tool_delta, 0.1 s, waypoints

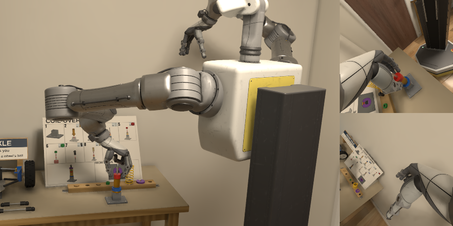R 103 150 1878, 0 100 0, -65 0 76, 104, tips 9 -10 133, 25 112 135, 7 113 135, -11 113 131. L -168 621 1684, -1 100 -1, -99 -2 -15, 30, tips 15 -28 134, 26 -74 135, 7 -73 135, -11 -44 63. Base. Camera 734, 1 21 98, 100 -6 0

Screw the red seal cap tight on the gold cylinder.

R499500500500500500500t500500500 L501499500501499468501t500500500i500500500m500500500r500501505 B501500500
